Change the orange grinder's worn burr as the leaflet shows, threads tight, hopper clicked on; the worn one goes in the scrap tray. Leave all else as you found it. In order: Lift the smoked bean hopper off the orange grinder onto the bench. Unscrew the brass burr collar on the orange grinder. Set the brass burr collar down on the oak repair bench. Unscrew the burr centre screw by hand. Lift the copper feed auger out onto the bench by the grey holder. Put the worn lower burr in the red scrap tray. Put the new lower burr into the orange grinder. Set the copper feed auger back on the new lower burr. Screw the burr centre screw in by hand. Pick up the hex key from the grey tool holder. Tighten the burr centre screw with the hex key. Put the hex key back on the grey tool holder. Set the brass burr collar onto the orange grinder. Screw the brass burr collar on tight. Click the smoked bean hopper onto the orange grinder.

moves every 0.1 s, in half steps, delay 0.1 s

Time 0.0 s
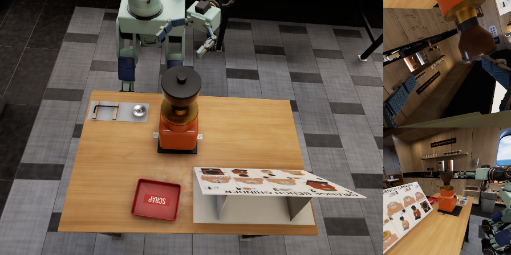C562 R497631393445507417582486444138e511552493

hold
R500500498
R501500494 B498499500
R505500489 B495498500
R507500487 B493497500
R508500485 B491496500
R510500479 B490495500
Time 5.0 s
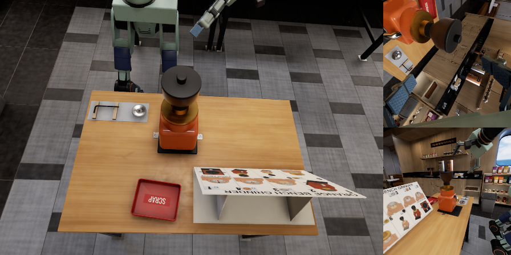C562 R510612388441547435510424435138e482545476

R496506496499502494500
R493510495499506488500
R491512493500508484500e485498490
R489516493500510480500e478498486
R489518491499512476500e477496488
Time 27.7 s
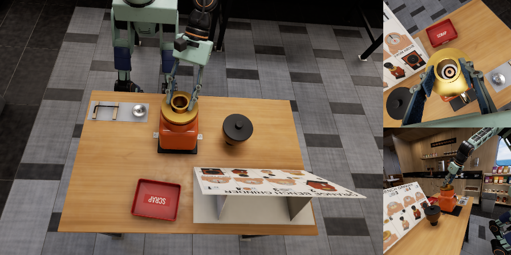C562 R501649357482581444405500530055e455553449

hold
R500496500500486500500e483496508
R500490500500470500500
R498488500500462500500
R498490500500464502500
R498492500500464502500
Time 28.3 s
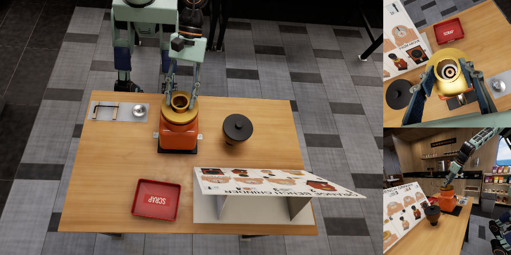C562 R501648357493581442401500512055e450551452

R496494500500466500500
R498494502500480500500
R500492502
hold
hold
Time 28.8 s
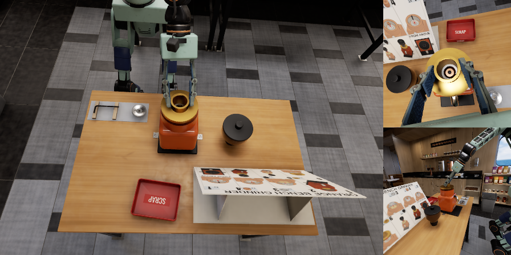C562 R501647357506581442401500489055e444550456

R500474502
R507454505e494492517
R528456521498500500500
R550474537
R576486552
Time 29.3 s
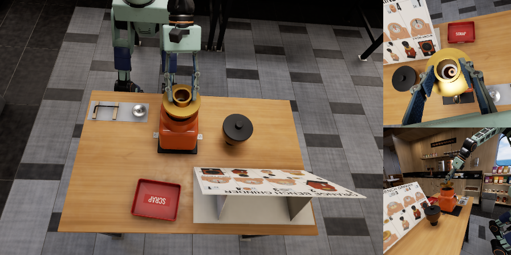C562 R503641359506581442401500489055e444548458

R585490561
R593492564
R589496561e537502492
R587506561500500498500e536508484
R583520557
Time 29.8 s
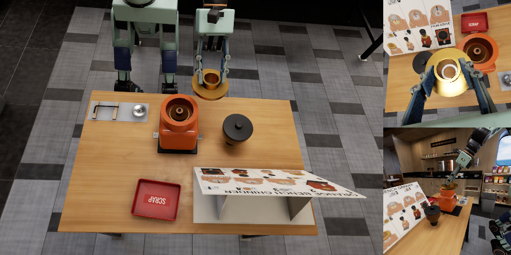C562 R526639375505581442401499490055e455547460

R570548551
R550576535
R526594519
R511600509e531538452
R500608504e528544447
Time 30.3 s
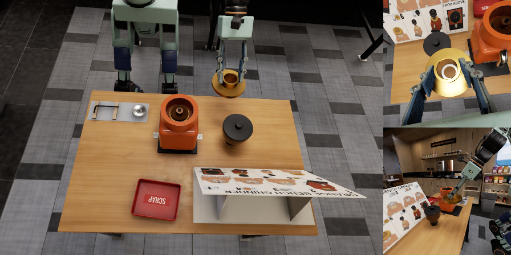C562 R543658386505581441401499490055e469555448

R498608500e531548448
R498604502
R498596500
R496580500
R496556500
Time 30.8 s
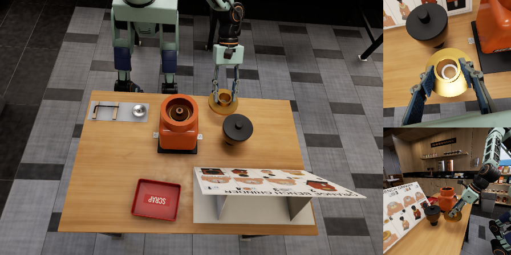C562 R543684386506581441401499490055e477566438

R498524502500500498500
hold
R496496500
hold
hold
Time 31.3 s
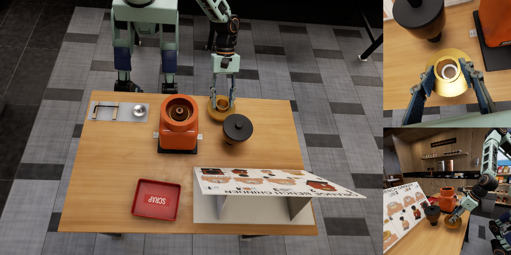C562 R543692386506581442401500490055e479571434

hold
hold
R500494500
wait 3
R500506500
R500514500
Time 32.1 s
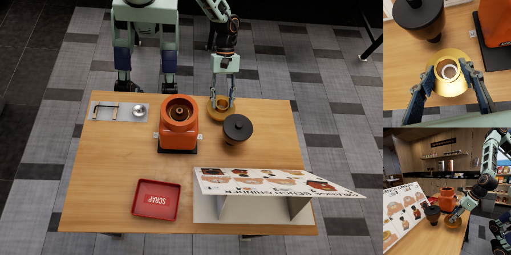C562 R543692386506581442401500490055e479571434

R500518500
R500516502
R500508502
hold
hold
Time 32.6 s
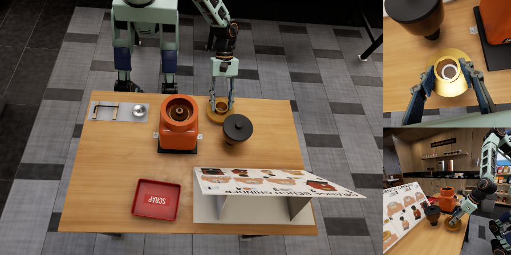C562 R543697386506581441401500490055e481574432

R500500500500500500511
hold
hold
hold
hold
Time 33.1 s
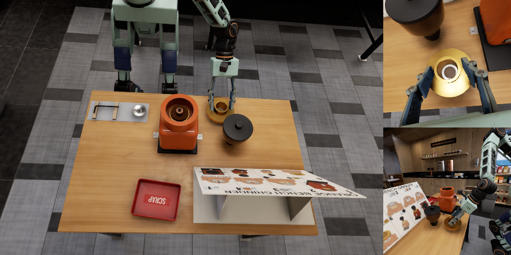C562 R543697386506581441401500490066e481574432

hold
hold
hold
R500502500
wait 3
R500470500
R498440500502502500500
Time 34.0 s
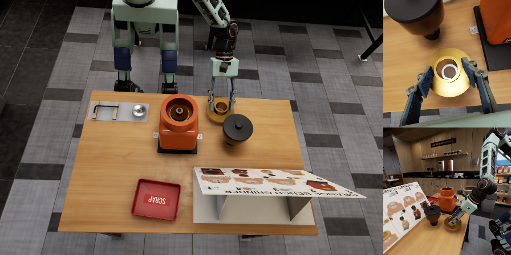C562 R543697386506581442401500490066e480573433

R494424499508510499500e467458526
R489426495516518496460e462466518
R489432493521524494460
R489440493523528493460
R489446493526530495460
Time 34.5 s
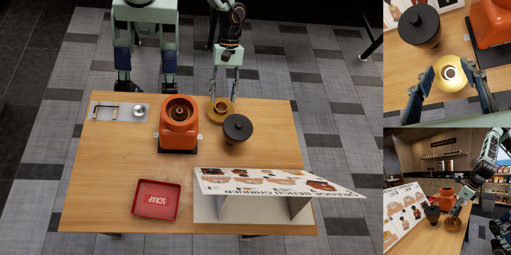C562 R541679385502586449400504502057e473564438

R487446491526530495500
R487442493523530493500
R487444493523530493500e477506490
R487444491525530493500e478512486
R483446488525528493500e482510486
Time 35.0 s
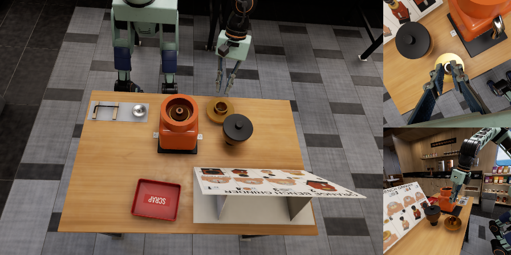C562 R538662383497596473406506533018e465564436

R476448484523528493500e485510488
R467452477523530493500e484514486
R450456463522528496500e478518482
R434464451520524496500
R419484440514516497500
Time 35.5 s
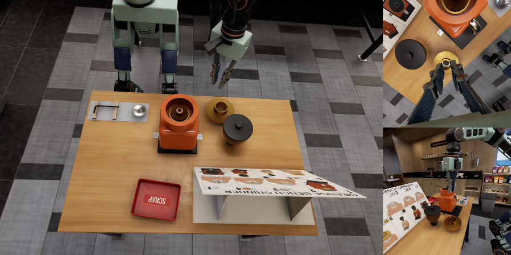C562 R528648376499600495418502557018e459568432

R413502435506508499500
R415512437
R419514438500500500500e466524482
R432514449e472524481
R452510463e483516488
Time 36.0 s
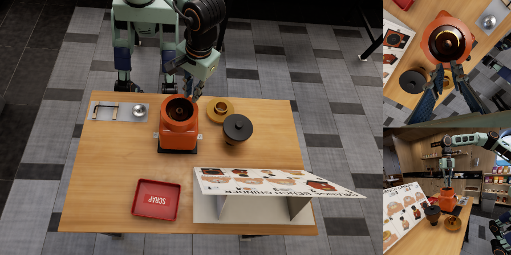C562 R508649361500600500421500562018e452573428

R474504481
hold
hold
hold
hold
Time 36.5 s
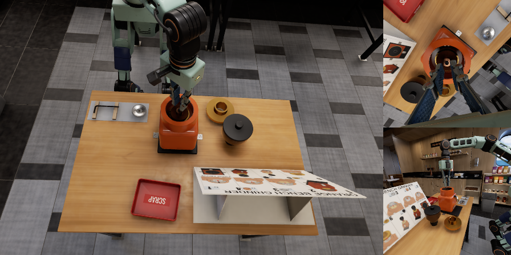C562 R501650356500600500421500562018e449575427

R502516500
R502530500
R500536500
R500530500
R500518500
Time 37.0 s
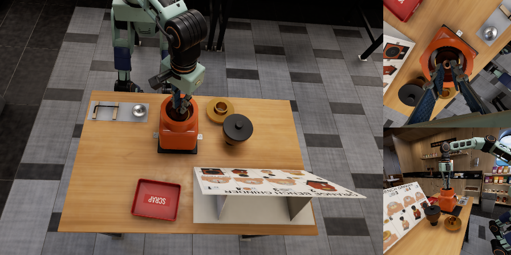C562 R501655356500600500421500562018e449576426

hold
hold
R500502500500500500483
hold
hold
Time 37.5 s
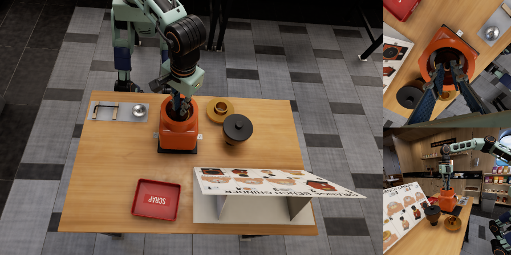C562 R501657356500600500421500562015e449577426

hold
hold
hold
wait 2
R500500500500454500500
R500500500500408500500e485516490
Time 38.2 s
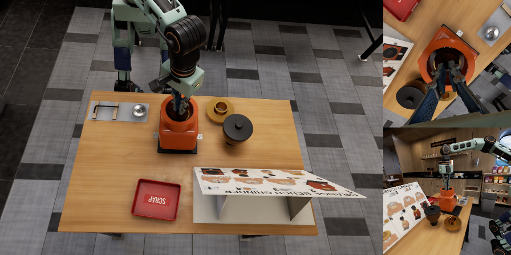C562 R501657356500600500419500558009e448577425

R500500500500394500500
R500500498502398500510
R502500498502438500505e493516491
R502500500500476500500
hold
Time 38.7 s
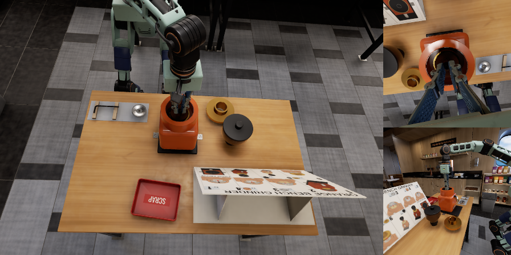C562 R501657356500600500401500486017e445581423

hold
R506500501
R514500500
R515500490
R512500483
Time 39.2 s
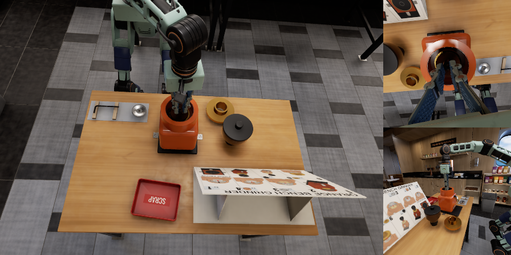C562 R502657356499600500401499484015e447581423

R498500484
R483500492
R477500515
R486500534
R501500532e485486510
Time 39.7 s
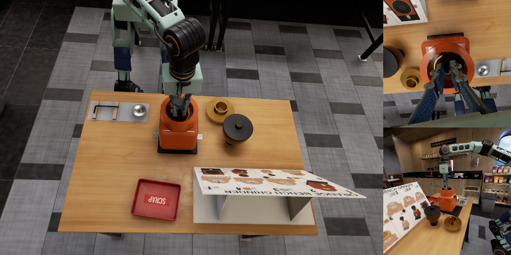C562 R500657355501600499401501484015e444579424

R518500516e510504497
R525502485e527518485
R516502464e532526480
R499502468e513518487
R483502488e490506499
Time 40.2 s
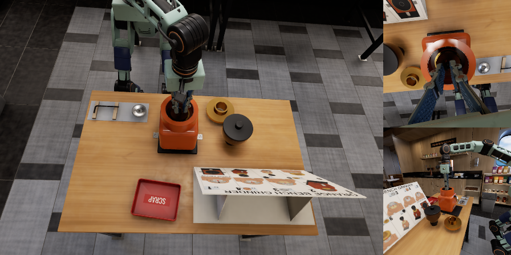C562 R502657355499600500401499484015e447581422

R477502515
R486500534
R501500532
R518500514
R525502485
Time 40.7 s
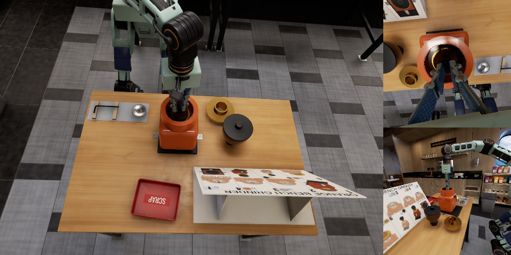C562 R500657358500600499401500484014e443579425

R516502464
R501502468
R483502488
R477500515
R486500534e468478518
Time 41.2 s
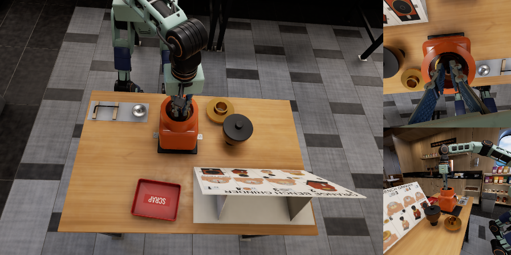C562 R501657353500600500401500484014e447582422

R501500532e485486510
R518500514
R524500483
R516500464
R501502468
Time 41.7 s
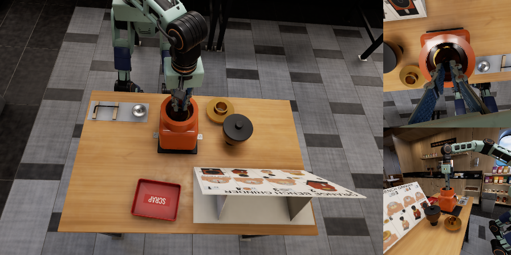C562 R502657356499600500401499484015e447581423

R482502486
R477500515
R486500534
R502500534
R518500516e508502497
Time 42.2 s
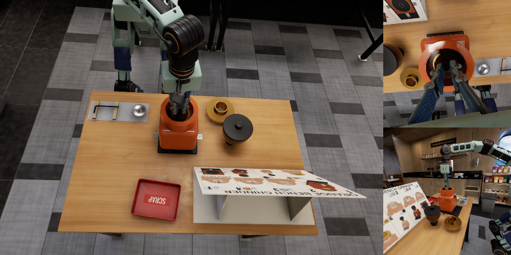C562 R500657356501600499401501484015e444579424

R523500485
R516500464
R501502470
R482502486
R477500515
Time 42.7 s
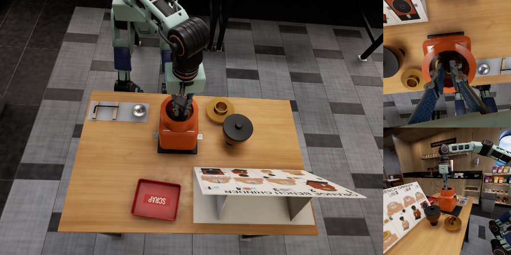C562 R502657354499600500401499484014e448582422

R486500534
R495500531
R506500515
hold
R504500502
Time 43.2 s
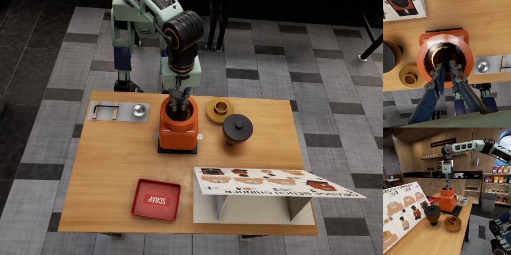C562 R501657359500600500401500484014e444578425

hold
hold
R508500501
R514500498
R516500480e517520486
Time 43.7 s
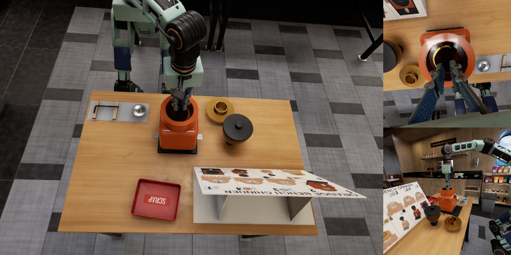C562 R501657359500600500401500484015e444578425

R514500464
R500500466
R482500486
R478500516
R486500536
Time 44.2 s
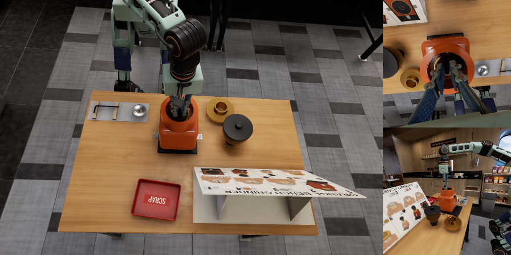C562 R501657354500600500401500484015e447582422

R495500531
R505500513
R508500503
hold
hold
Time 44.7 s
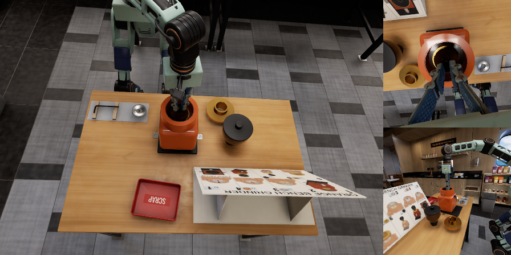C562 R501657359500600500401500484014e444578425

hold
R501500488500500500513
R502498480500500500517
R502500486
hold
hold
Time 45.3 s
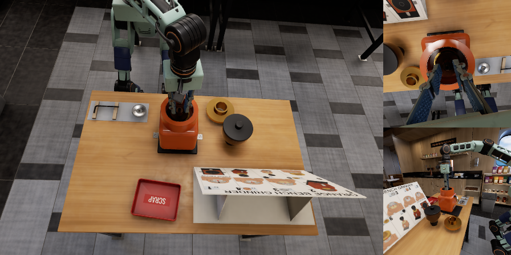C562 R501657356500600500401500484031e446580424

R500502500
R500512500
R500520500e493512493
R500516500
hold
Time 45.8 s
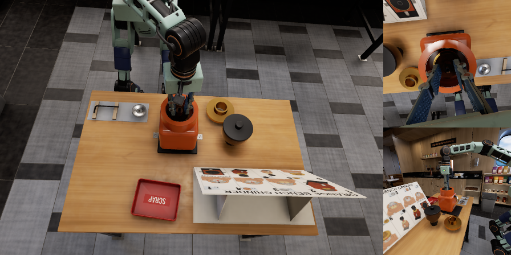C562 R501660356500600500401500484031e445581423

hold
R498504500500500500469
hold
hold
R500502498
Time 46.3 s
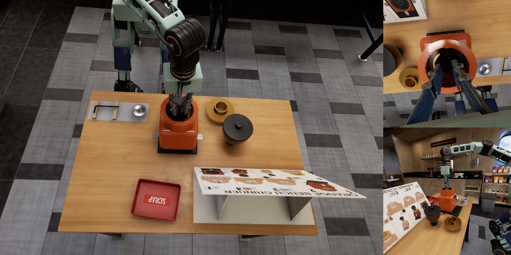C562 R501660356500600500401500484022e444581423

hold
hold
R500502500
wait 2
R500496500
R500490500
R500488500
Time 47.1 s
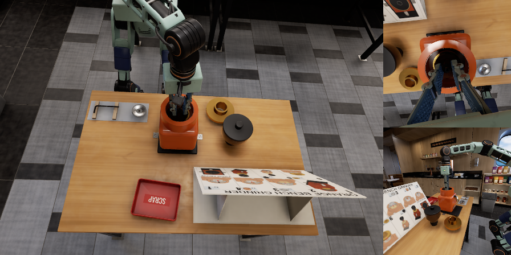C562 R501659356500600500401500484021e444581423

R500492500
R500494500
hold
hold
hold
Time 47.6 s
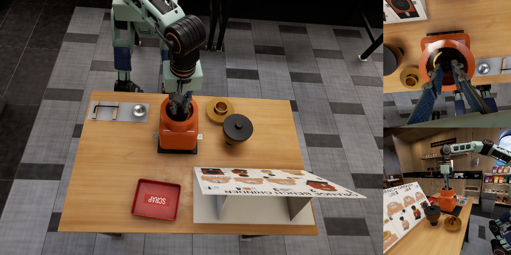C562 R501658356500600500401500484021e445581423

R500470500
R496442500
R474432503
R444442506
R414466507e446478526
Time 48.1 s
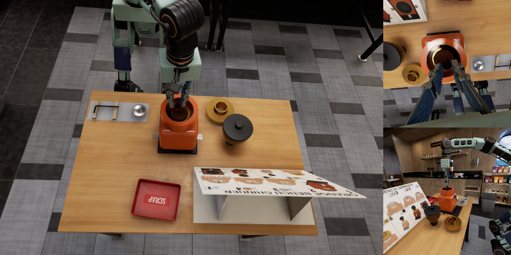C562 R497646356500600499401500484023e445577426

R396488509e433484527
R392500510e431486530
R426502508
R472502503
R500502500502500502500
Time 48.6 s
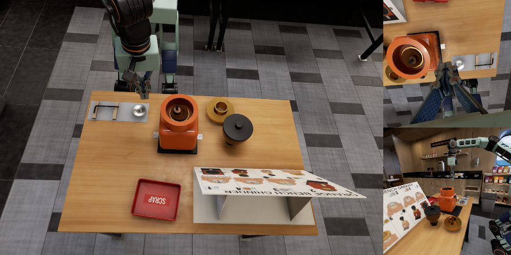C562 R474643359501600499401501484000e429571434

hold
hold
R524504497500500504531
R554508494501500508500
R580512493503500512500
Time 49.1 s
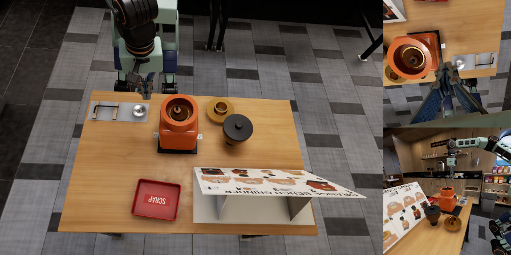C562 R478644358498600500401498484000e431572433

R588516493504500516500
R590522492504500516500e594538462
R580528493502500514500e583542467
R546540497
R512548501
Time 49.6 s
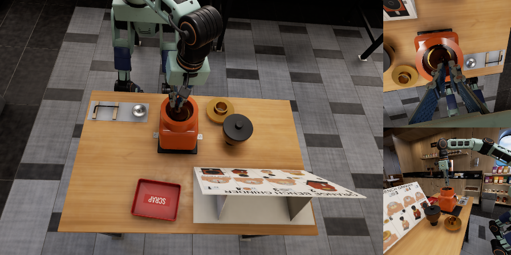C562 R501652356485599504402486484024e455582422

R492544501
R494534501
R496520500500500500500
hold
hold
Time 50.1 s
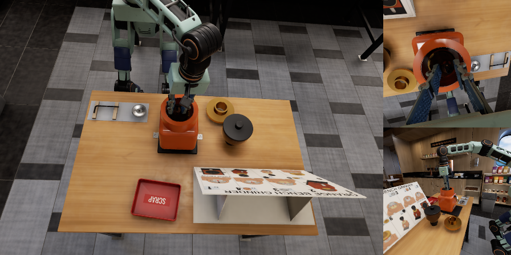C562 R499659356485599504402486484031e453583421

R500498500500500500469
hold
hold
hold
hold
hold
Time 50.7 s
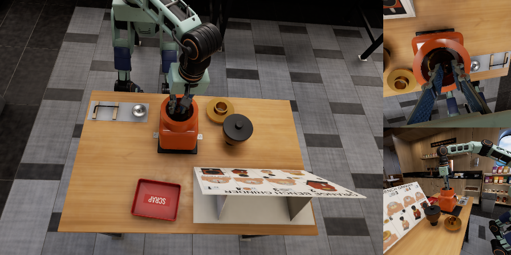C562 R499659356485599504402486484022e454583421

hold
hold
R500472500
R496442500
R478428502500500496500
R454434505499500494500e460470520
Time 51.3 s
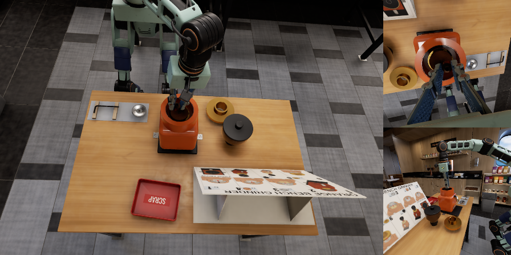C562 R498649357486599503402487484021e453579424

R422456506499500490500e427468528
R402484509499500488500e407468536
R392500508499500488500e402474541
R396508507499500488500e408484540
R414538507499500490500e423498530
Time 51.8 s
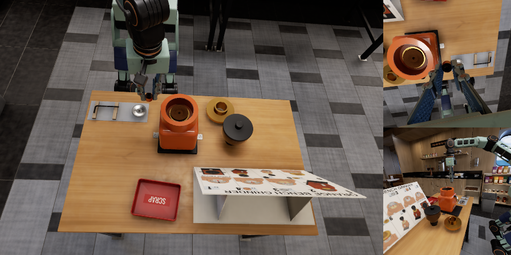C562 R473644359497600501401497484021e430572433

R432570505499500492500e437512517
R466592502e460524498
R488604501e478532484
R500608500e488536479
R502608500e491540477
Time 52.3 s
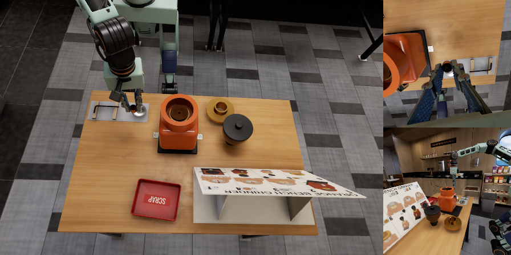C562 R463666360500600501401500484021e420576434

R500606500e491540477
R500606500e493544475
R500594500e496542478
R500582500e498538482
R500560500e498528486
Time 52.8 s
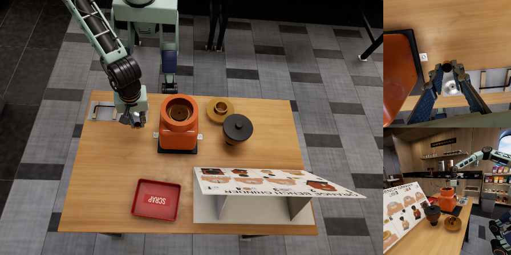C562 R463694360500600501401500484021e418588427

R500540500
R500530500
R500526500
R498516500
hold
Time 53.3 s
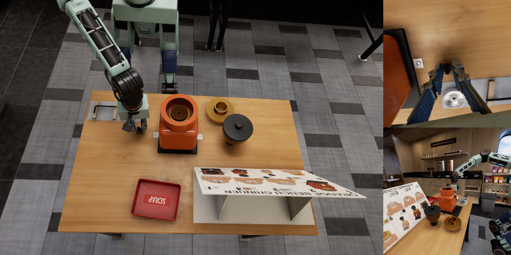C562 R463704360500600500401500484021e419594424

hold
R500504500500500500511
hold
hold
R500500500
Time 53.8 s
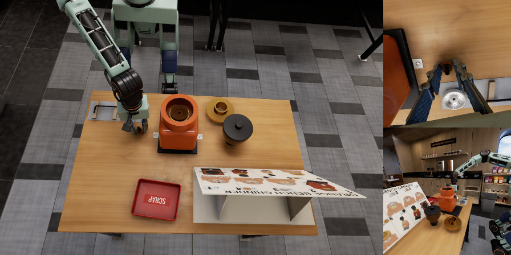C562 R463705360500600500401500484032e418594424

hold
hold
R500470500
R500438500
R500410500498500504500e504456522
R500400500499500508540e511452523
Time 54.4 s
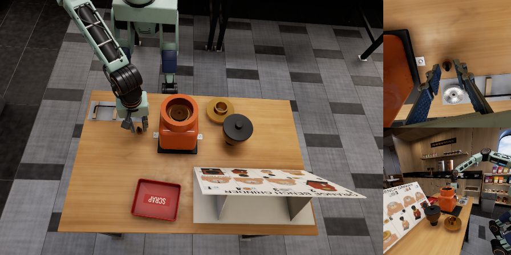C562 R463696360500600500401500484032e419588427

R500390500499500508540e517446524
R500388500501500510540e523448524
R498388500501500510540e526452521
R502390500499500510538e528456521
R510392501499500510500e532460519
